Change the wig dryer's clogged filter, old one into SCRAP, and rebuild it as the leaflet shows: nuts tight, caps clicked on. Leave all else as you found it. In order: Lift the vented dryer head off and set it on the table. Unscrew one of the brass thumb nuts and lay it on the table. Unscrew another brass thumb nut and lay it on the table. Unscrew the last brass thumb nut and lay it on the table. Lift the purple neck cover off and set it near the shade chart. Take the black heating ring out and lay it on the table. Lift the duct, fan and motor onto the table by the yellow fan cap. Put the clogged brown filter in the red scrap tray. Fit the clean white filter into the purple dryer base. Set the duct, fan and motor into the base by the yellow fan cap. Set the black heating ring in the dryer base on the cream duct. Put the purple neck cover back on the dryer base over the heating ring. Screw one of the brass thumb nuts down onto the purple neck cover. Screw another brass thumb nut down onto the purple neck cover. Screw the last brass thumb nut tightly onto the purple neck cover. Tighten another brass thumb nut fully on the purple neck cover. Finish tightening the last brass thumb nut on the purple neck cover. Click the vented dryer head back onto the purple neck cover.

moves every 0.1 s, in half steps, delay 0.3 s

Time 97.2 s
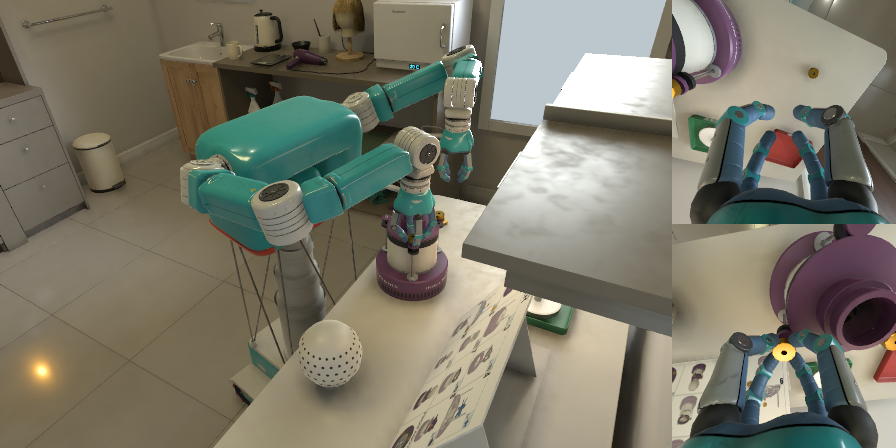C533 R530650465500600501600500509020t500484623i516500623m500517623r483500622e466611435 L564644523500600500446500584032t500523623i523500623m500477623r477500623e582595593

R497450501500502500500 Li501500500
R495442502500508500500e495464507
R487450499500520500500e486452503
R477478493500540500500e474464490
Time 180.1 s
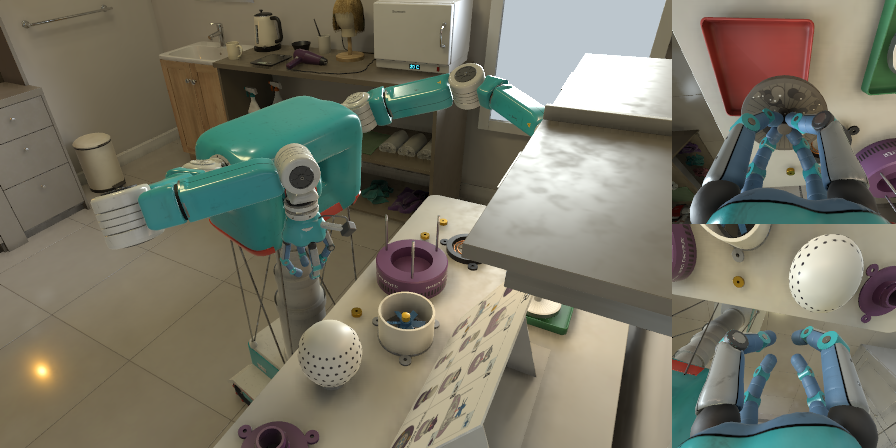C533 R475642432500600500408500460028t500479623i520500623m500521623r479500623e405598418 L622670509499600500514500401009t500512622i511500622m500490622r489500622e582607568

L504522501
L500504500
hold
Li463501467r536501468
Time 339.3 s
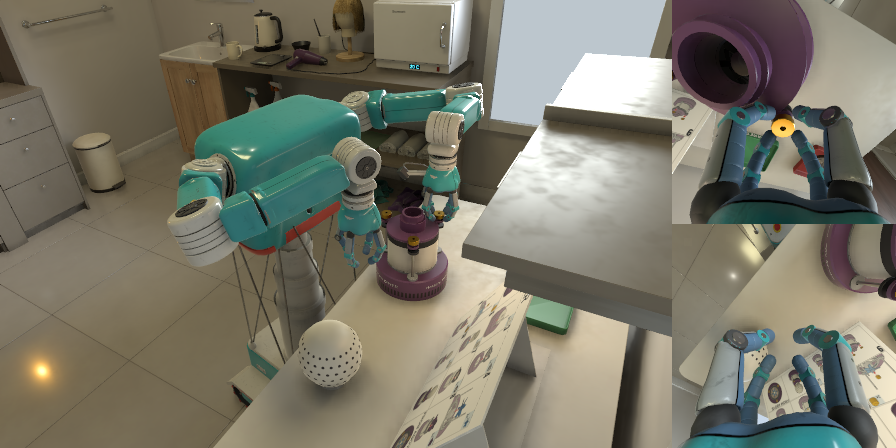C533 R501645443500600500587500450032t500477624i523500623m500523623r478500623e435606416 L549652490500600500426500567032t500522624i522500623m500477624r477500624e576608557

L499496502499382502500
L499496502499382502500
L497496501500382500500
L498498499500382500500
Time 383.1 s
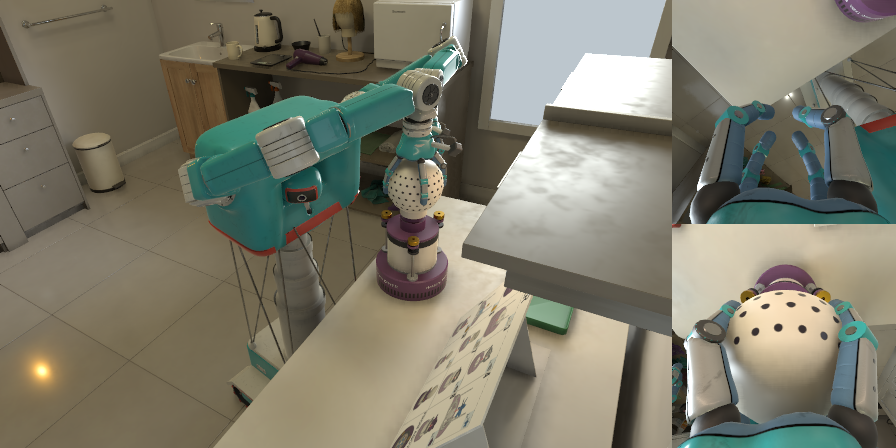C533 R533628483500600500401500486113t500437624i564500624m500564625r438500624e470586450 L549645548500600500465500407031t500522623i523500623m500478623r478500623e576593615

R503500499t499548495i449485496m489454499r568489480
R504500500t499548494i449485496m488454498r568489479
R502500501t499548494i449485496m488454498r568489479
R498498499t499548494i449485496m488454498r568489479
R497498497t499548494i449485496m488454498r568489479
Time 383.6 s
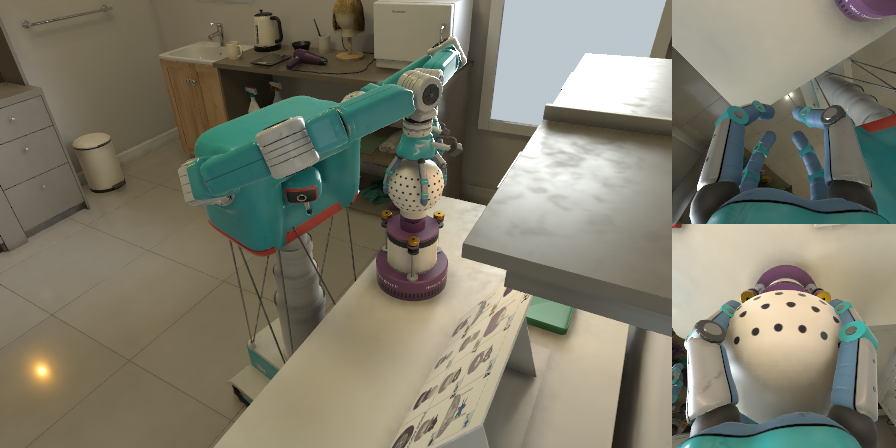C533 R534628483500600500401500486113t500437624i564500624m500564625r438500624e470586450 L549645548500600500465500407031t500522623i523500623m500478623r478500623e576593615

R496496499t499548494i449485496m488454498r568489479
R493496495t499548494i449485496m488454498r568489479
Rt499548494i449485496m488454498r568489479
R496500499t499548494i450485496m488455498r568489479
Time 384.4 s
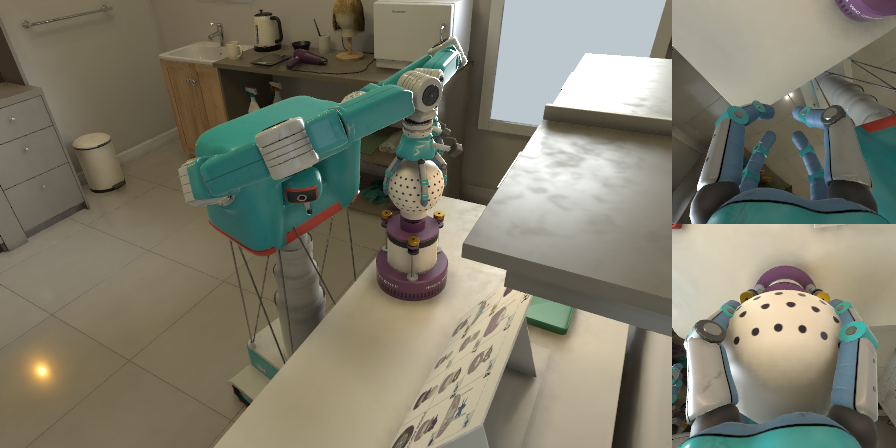C533 R533628482501600501401501486113t500437624i564500624m500564624r438500624e469586449 L549645548500600500465500407031t500522623i523500623m500478623r478500623e576593615

R500504500t499548495i450485497m488455499r568489480
Rt499548495i450485497m488455499r568489480
Rt499548495i450485497m488455499r568489480
Rt499548495i450485497m488455499r568489480
R497502501t499548495i450485497m488455499r568489480
R496500500t499548495i450485497m488455499r568489480
Rt499548495i450485497m488455499r568489480
R496498505t499548495i450485497m488455499r568489480
R495498507t499548495i450485497m488455499r568489480
R496498505t499548495i450485497m488455499r568489480
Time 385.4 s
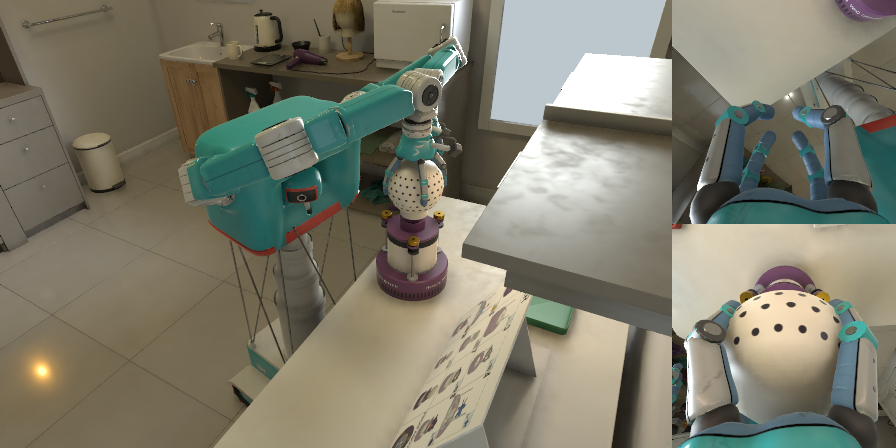C533 R533628482500600500401500486113t500437624i564500624m500564624r438500624e469586449 L549645548500600500465500407031t500522623i523500623m500478623r478500623e576593615

R498496506t499548495i450485497m488455499r568489480
Rt499548495i450485497m488455499r568489480
R500500504t499548495i450485497m488455499r568489480
R500502500t499548495i450485497m488455499r568489480
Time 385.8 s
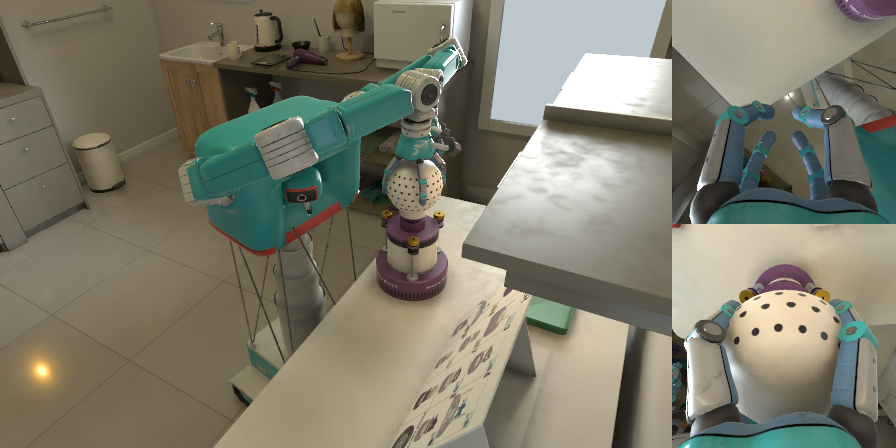C533 R533628483500600500401500486113t500437624i564500624m500564624r438500624e469585449 L549645548500600500465500407031t500522623i523500623m500478623r478500623e576593615

R500504500t499548495i450485497m488455499r568489480
R501504498t499548495i450485497m488455499r568489480
Rt499548495i450485497m488455499r568489480
R501502498t499548495i450485497m488454499r568489480
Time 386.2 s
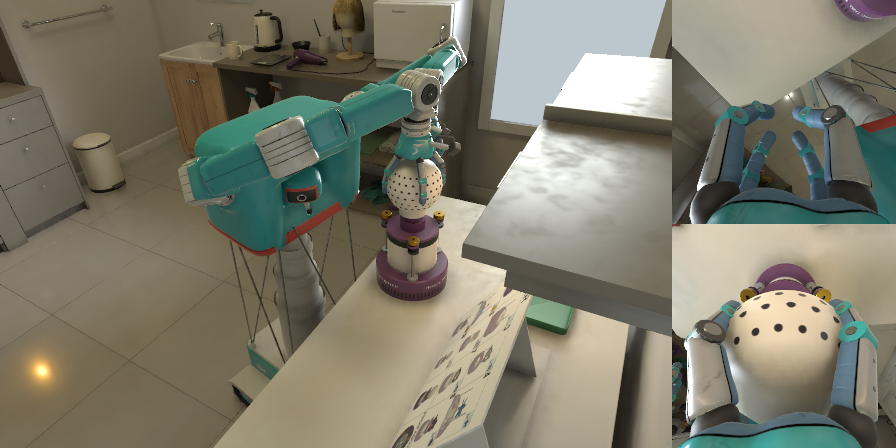C533 R533628483500600500401500486113t500437624i564500624m500564624r438500624e470586449 L549645548500600500465500407031t500522623i523500623m500478623r478500623e576593615

R503500499t499548495i450485497m488454499r568489480
R504500501t499548495i450485497m488455499r568489480
R504498501t499548495i450485497m488454499r568489480
Rt499548495i450485497m488454499r568489480
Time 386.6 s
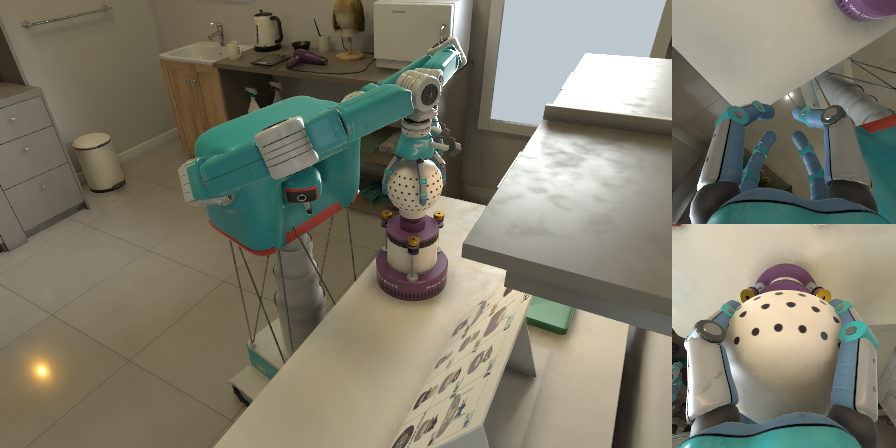C533 R533628483500600500401500486113t500437624i564500624m500564624r438500624e470586449 L549645548500600500465500407031t500522623i523500623m500478623r478500623e576593615

Rt499548495i450485497m488454499r568489480
R503494499t499548495i450485497m488454499r568489480
R500496500t499548495i450485497m488454499r568489480
R500500500t499548495i450485497m488454499r568489480
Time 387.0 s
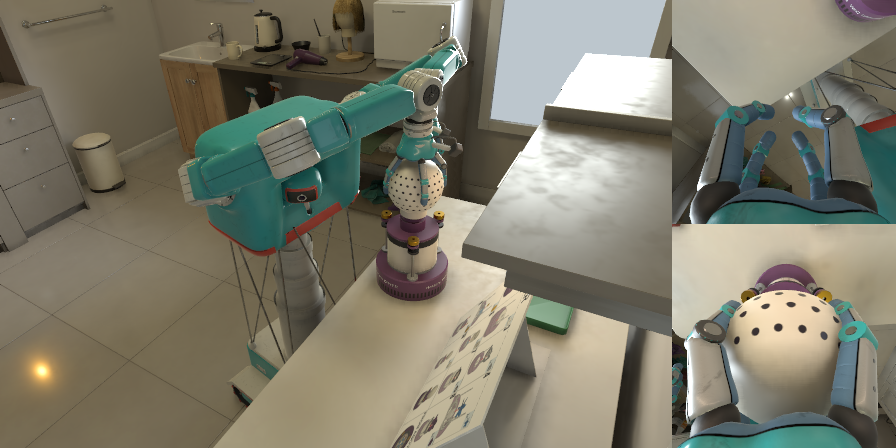C533 R534629483500600500401500486113t500437624i564500624m500564624r438500624e470586450 L549645548500600500465500407031t500522623i523500623m500478623r478500623e576593615

R500502500t499548495i450485497m488454499r568489480
R500506500t499548495i450485497m487454499r568489480
R499506502498500499500t499548495i450485497m487454499r568489480
R499508502497500503500t499548495i450485497m487454499r568489480
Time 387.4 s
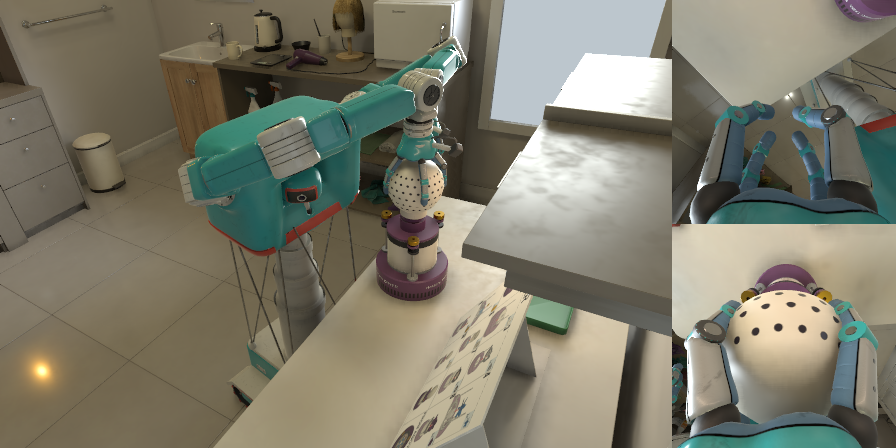C533 R534629483499600500401499486113t500437624i564500624m500564624r438500624e470586450 L549645548500600500465500407031t500522623i523500623m500478623r478500623e576593615

R500508500498500506500t499548495i450485497m487454499r568489480
R501508498498502506500t499548495i450485497m487454499r568489480
R498508499497502503500t499548495i450485497m487454499r568489480
R496512499t499548495i450485497m487454499r568489480
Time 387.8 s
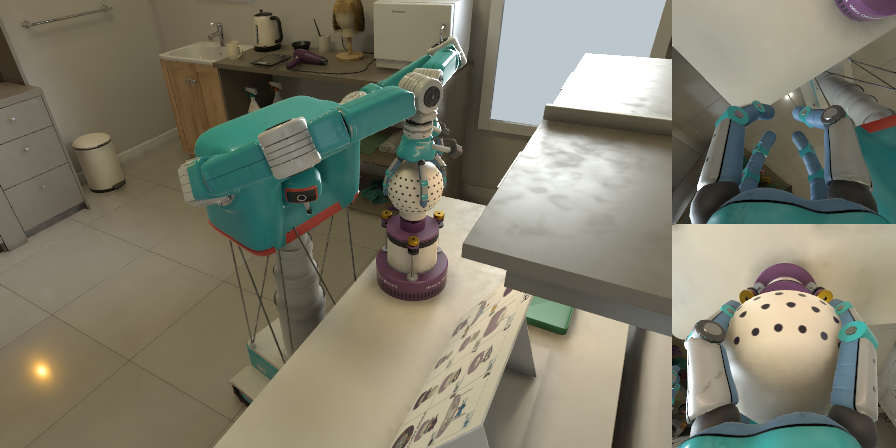C533 R534630484498600499401497486113t500437624i564500624m500564624r438500624e471587451 L549645548500600500465500406031t500522623i523500623m500478623r478500623e576593615

R496514499497500501500t499548495i450485497m487454499r568489480
R498516499497498501500t499548495i450485497m487454499r568489480
R498518499t499548495i450485497m487454499r568489480
R496520499497498501500t499548495i450485497m487454499r568489480
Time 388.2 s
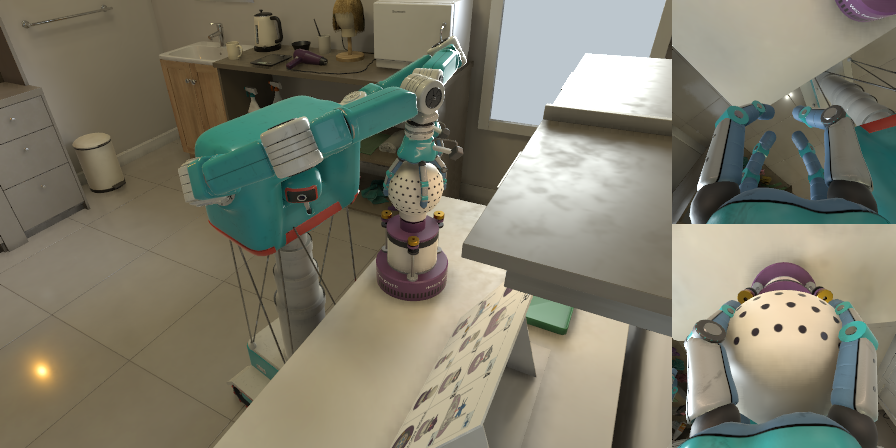C533 R534631484497600498401497486113t500437624i564500624m500564624r438500624e472587451 L549645548500600500465500407031t500522623i523500623m500478623r478500623e576593615

R499524497497500501500t500545495i434500488m500434489r565500482
R499522497497504503500
R499524497495506502500
R499528497
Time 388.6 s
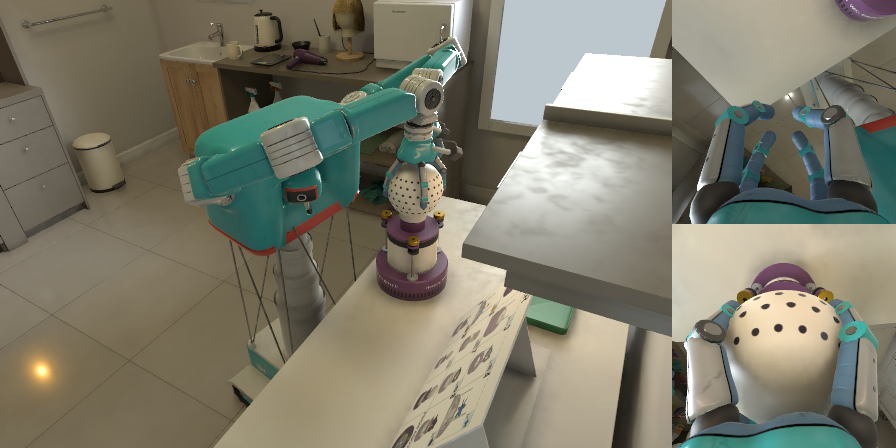C533 R533632484498600497401497486113t500437624i563500624m500563624r438500624e472587451 L549645548500600500465500407031t500522623i523500623m500478623r478500623e576593615

R499528497499498504500
R499530497501494503500
R499530497503492503500
R501532498506494502500
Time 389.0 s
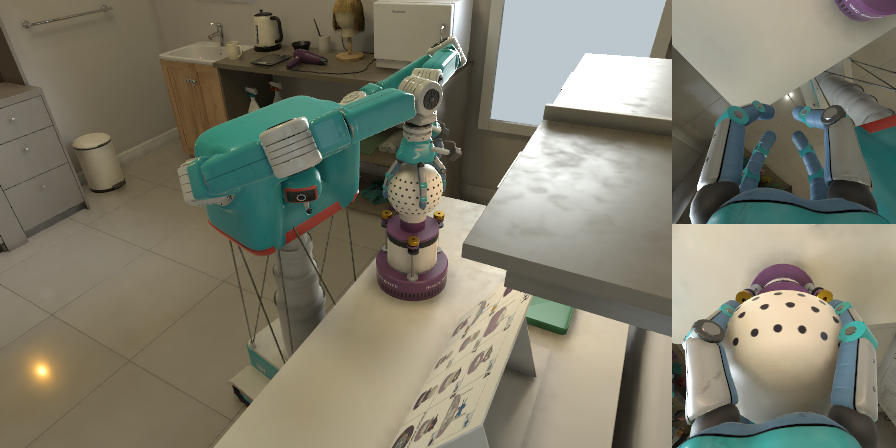C533 R533632484498600497401497486112t500437624i563500624m500563625r438500624e472587451 L549645548500600500465500407031t500522623i523500623m500478623r478500623e576593615

R501532498504500501500
R500530500502506501500
R500532500498508499500
R503498499500498500500
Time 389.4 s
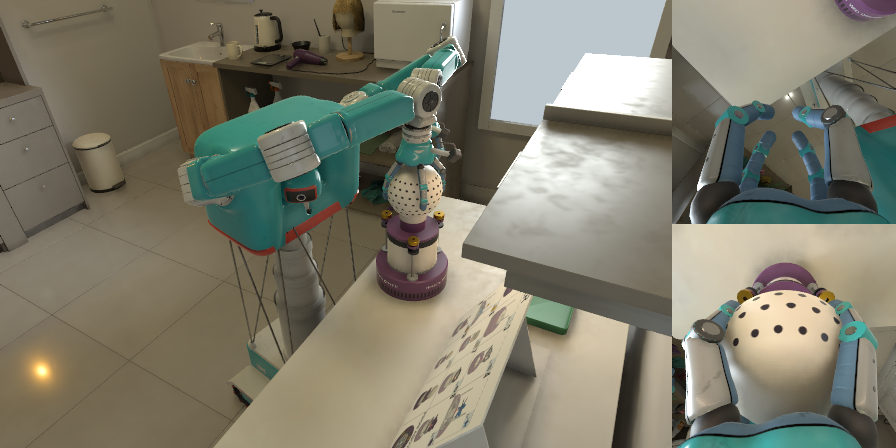C533 R533632484500600500401500485112t500437624i563500624m500563625r438500624e470588449 L548645548500600500465500407031t500522623i523500623m500478623r478500623e576593615

R503498499501496503500
R503500499
hold
hold
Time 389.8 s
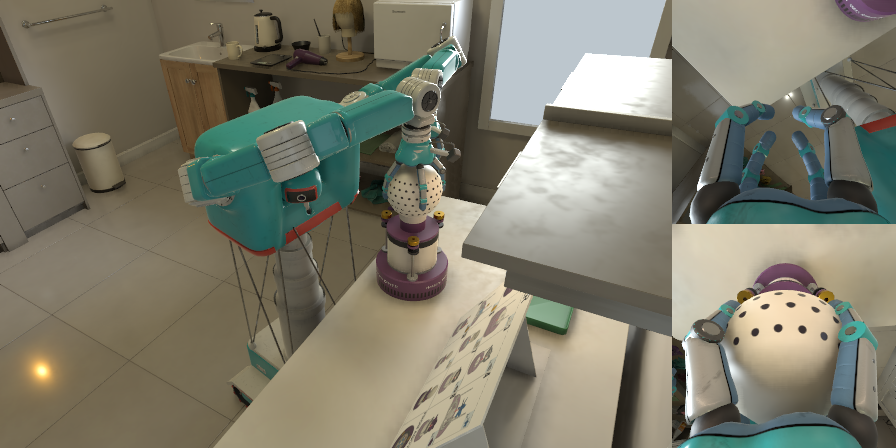C533 R533632483499600500401499485112t500437624i563500624m500563625r438500624e470587449 L549645548500600500465500407031t500522623i523500623m500478623r478500623e576593615

R502498501
R502494501
R500490500
R500486500
R500498500
hold
R500498500500500500500
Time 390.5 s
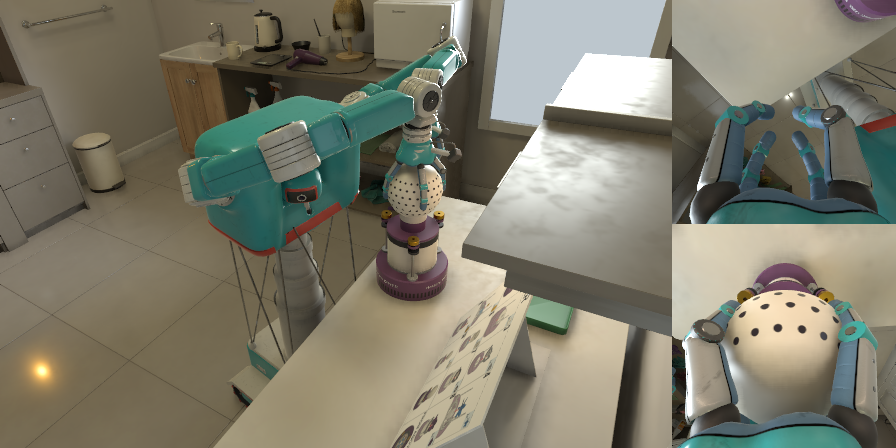C533 R533632483499600500401499485112t500437624i563500625m500563625r438500624e470587449 L549645548500600500465500406031t500522623i523500623m500478623r478500623e576593615

hold
hold
hold
Rt500526501i461500501m500462501r540500498
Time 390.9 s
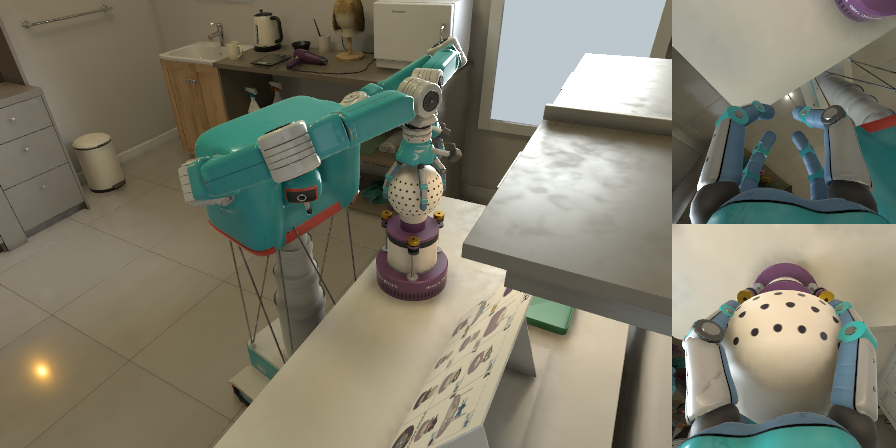C533 R533632483499600500401499485113t500436623i564500625m500563625r437500624e470587449 L549645548500600500465500406031t500522623i523500623m500478623r478500623e576593615

Rt500502500i496500501m500496501r504500501
Rt500499500i501500500m500501500r499500500
R502498501t500498501i502500501m500502501r498500501
Rt500497500i502500501m500502501r498500501
Rt500493500i506500499m500506499r495500500
Rt500488497i513500494m500512495r488500497
Rt500491497i515500492m500513493r487500495
Ri509500495m500512493r492500496
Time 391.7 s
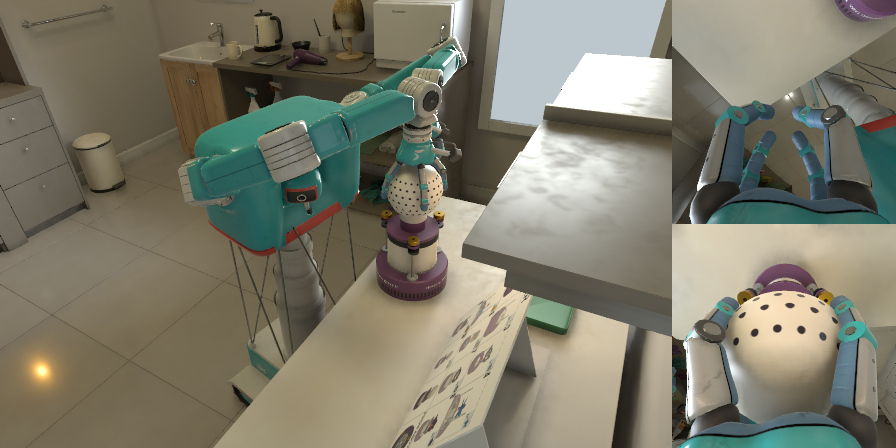C533 R533632483499600500401499485126t500431623i570500624m500571624r432500624e470587449 L549645548500600500465500407031t500522623i523500623m500478623r478500623e576593615

Ri501500500m500503498r499500499
Ri496500502m500496502
R497494501
R497478501
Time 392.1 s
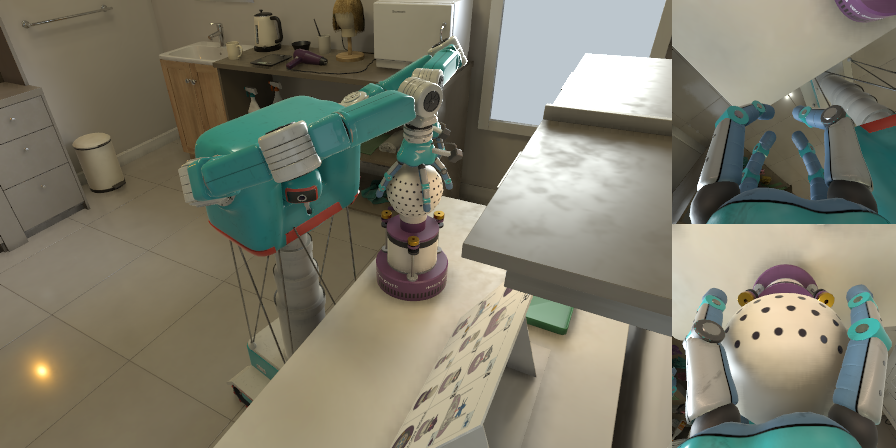C533 R534632483499600500401499485126t500422620i582500618m500584617r421500620e471587449 L549645548500600500465500407031t500522623i523500623m500478623r478500623e576593615

R497458501m500498501
R499448504
R499444504
R497438501
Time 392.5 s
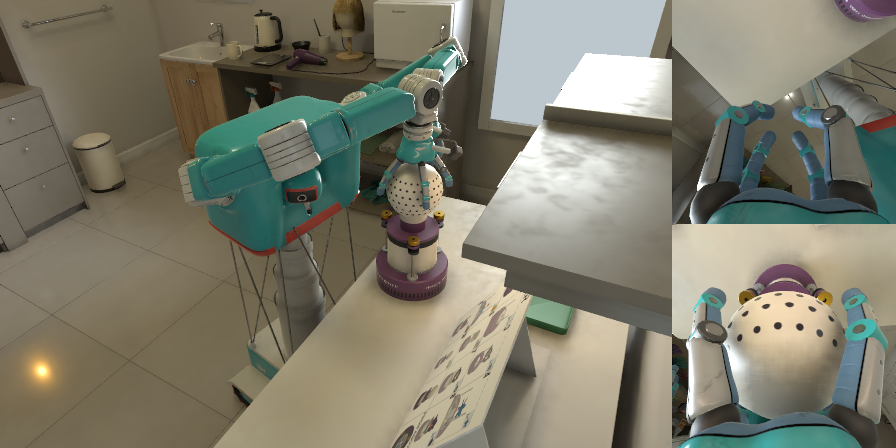C533 R533628483499600500401499485126t500422620i578500620m500579620r422500620e470586450 L549645547500600500465500407031t500522623i523500623m500478623r478500623e576593615

R496432500
R488430504
R475434509501500498500e479460515
R448450516e457456494
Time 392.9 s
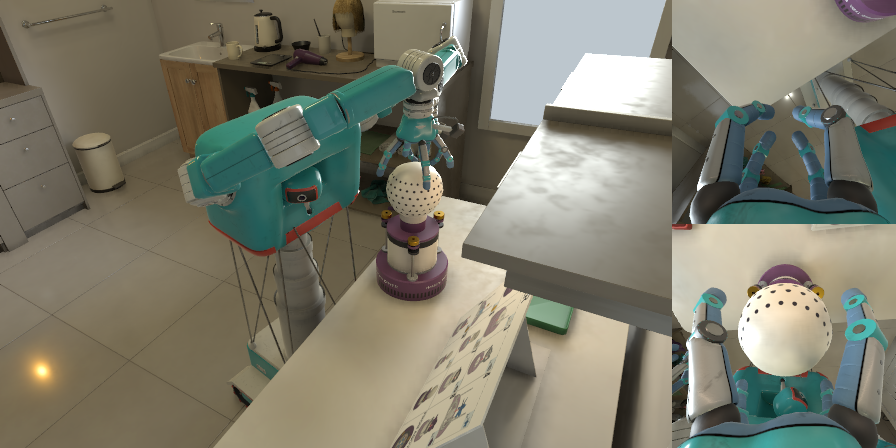C533 R533615483499600500401499485126t500422620i578500620m500578620r422500620e470580455 L549645547500600500465500406031t500522623i523500623m500478623r478500623e576593615

R424470524e445462472
R409484528
R409486528
R428490523
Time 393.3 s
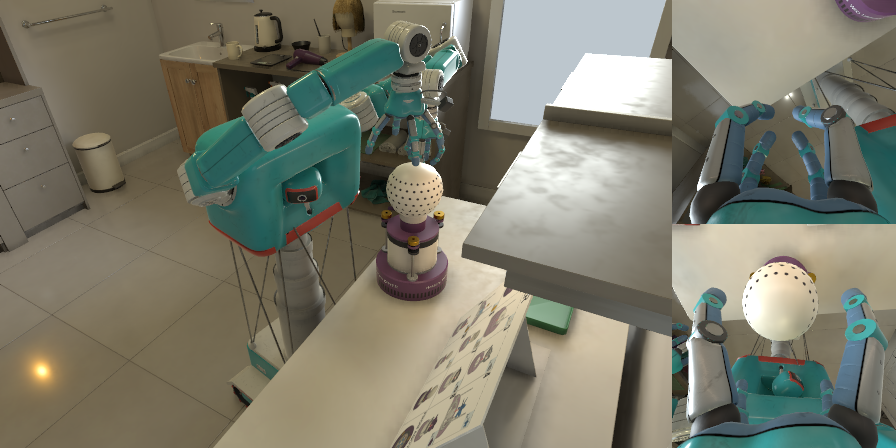C533 R523605486500600500401500485126t500422620i578500620m500578620r422500620e462572454 L549645548500600500465500407031t500522623i523500623m500478623r478500623e576593615

R450494517
R476496507
R492496503
R499498502
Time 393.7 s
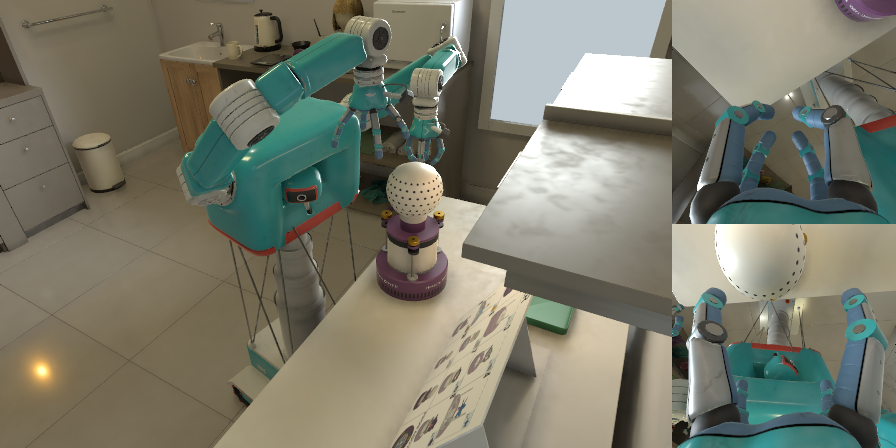C533 R507603491500600500401500485126t500422620i578500620m500578620r422500620e452568448 L549645548500600500465500406031t500522623i523500623m500478623r478500623e576593615

hold
hold
hold
hold
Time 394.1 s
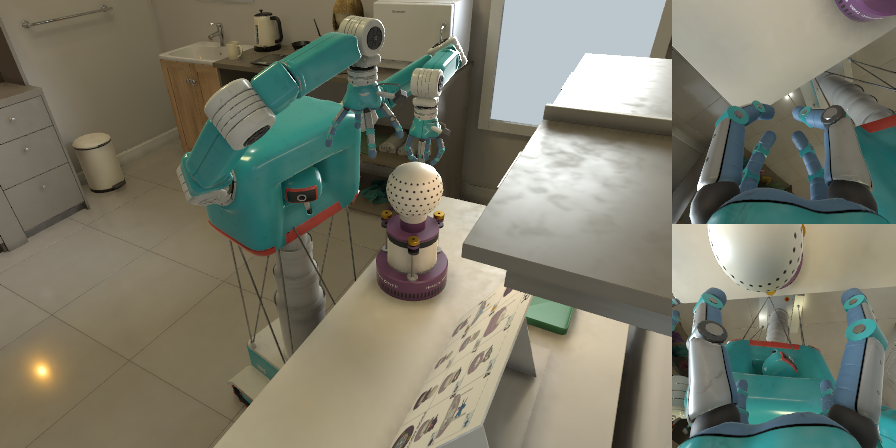C533 R507603491500600500401500486126t500422620i578500620m500578620r422500620e452568448 L549645548500600500465500406031t500522623i523500623m500478623r478500623e576593615

hold
hold
hold
hold
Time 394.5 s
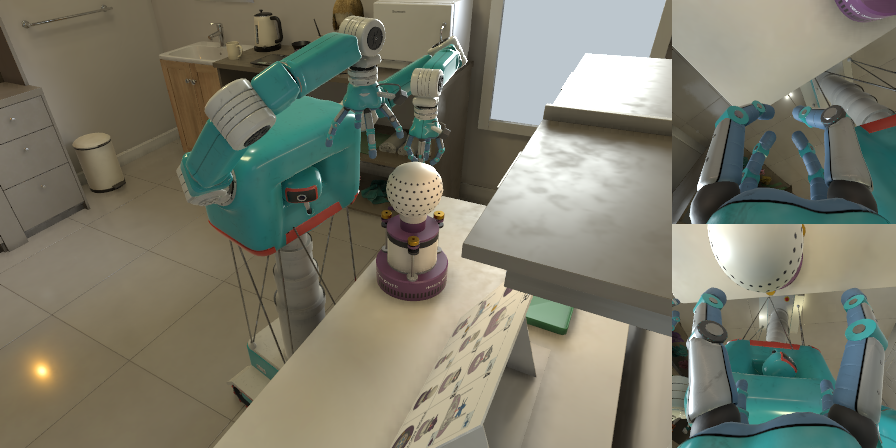C533 R507603491500600500401500485126t500422620i578500620m500578620r422500620e452568448 L549645548500600500465500407031t500522623i523500623m500478623r478500623e576593615

hold
hold
hold
hold
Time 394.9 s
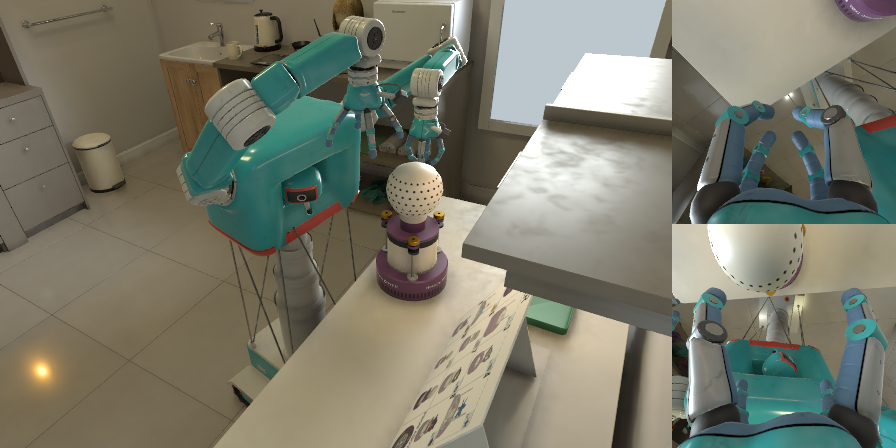C533 R507603491500600500401500485126t500422620i578500620m500578620r422500620e452568448 L549645548500600500465500407031t500522623i523500623m500478623r478500623e576593615

done
